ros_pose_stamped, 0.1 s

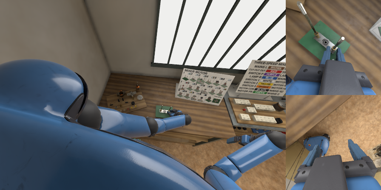R 452 -441 201, 0 0 -100, 0 -100 0, 94. L 528 9 44, 37 50 -78, 80 -60 0, 22. Base. Head 30 58. Camera 90 34 921, 46 27 -85, 50 -87 0
right_pose: {position: {x: 0.4518, y: -0.4409, z: 0.2014}, orientation: {x: -1.000, y: 0.000, z: 0.000, w: 0.000}}
right_gripper: {position: 0.0940}
left_pose: {position: {x: 0.5279, y: 0.0085, z: 0.0437}, orientation: {x: -0.843, y: -0.424, z: -0.294, w: 0.149}}
left_gripper: {position: 0.0221}
base: {forward: 0.0000, left: 0.0000, turn_left: 0.000}
head: {pan: 0.523, tilt: 1.011}

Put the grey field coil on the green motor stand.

right_pose: {position: {x: 0.4517, y: -0.4408, z: 0.2016}, orientation: {x: -1.000, y: 0.000, z: 0.000, w: 0.000}}
left_pose: {position: {x: 0.5125, y: -0.0101, z: 0.0502}, orientation: {x: -0.846, y: -0.421, z: -0.293, w: 0.145}}
base: {forward: 0.0001, left: 0.0000, turn_left: 0.000}
